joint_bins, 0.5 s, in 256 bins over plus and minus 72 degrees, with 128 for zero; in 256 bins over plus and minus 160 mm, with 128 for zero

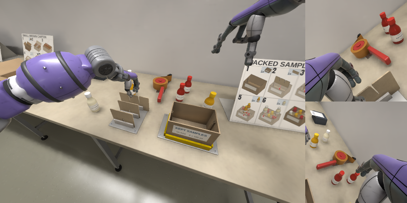R joints 119 64 -44 108 83 -102 30, 479 -291 320, 0 0 -100, 99 16 0, 96, tips 15 -12 123, 23 106 124, 6 106 125, -10 40 66. L joints 112 33 -77 96 62 -65 35, 603 32 119, 6 -3 -100, -86 50 -7, 27, tips 15 -26 124, 24 -68 125, 7 -68 125, -10 -41 66. Torso joints 390. Base. Head -7 41. Camera 182 -11 417, 75 -10 -66, -13 -99 0

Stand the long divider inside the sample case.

128 128 128 128 128 128 128 255 128 128 128 128 128 128 128 128 128 128 128 128 124 128 127 128 125 132 128 72 128 128 128 128 128 128 128 128 128 128 128 128 128 128 128 128 128 128
